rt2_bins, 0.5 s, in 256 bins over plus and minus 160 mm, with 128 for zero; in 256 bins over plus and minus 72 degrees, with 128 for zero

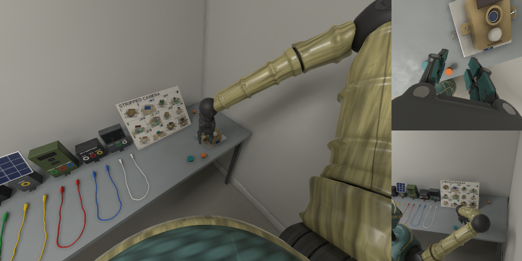R 631 -201 116, 15 -3 -99, -20 -98 0, 48. Base. Head -14 42. Camera 131 -21 652, 72 -18 -67, -24 -97 0

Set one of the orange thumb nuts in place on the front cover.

0 94 142 105 131 142 111 145 128 128 128 128 128
